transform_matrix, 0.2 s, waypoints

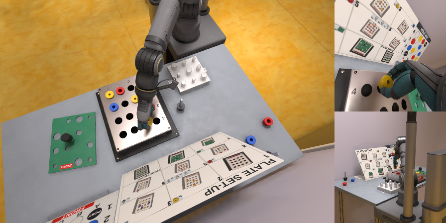R 480 -361 106, 0 1 -100, 74 -67 -1, 27, tips 12 20 104, 18 60 105, 3 59 105. Base. Camera 684 -367 660, -35 14 -93, 39 92 -1
matrix: 0.674 0.739 -0.003 0.480 0.739 -0.674 0.006 -0.361 0.002 -0.006 -1.000 0.106; gripper: 0.027; thumb: 0.012 0.020 0.104; index: 0.018 0.060 0.105; middle: 0.003 0.059 0.105
base: 0.000 0.000 0.000

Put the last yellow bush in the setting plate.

matrix: 0.698 0.716 -0.003 0.475 0.716 -0.698 0.003 -0.377 -0.001 -0.004 -1.000 0.097; gripper: 0.012; thumb: 0.013 0.029 0.102; index: 0.018 0.052 0.103; middle: 0.003 0.057 0.105
